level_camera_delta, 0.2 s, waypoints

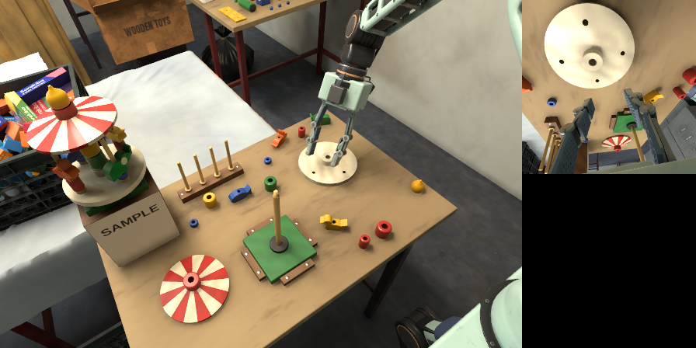R 114 566 564, -29 88 -37, 78 0 -62, 57. Base. Camera 656, -5 75 66, 100 7 0

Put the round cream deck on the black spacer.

R514506532501497500500
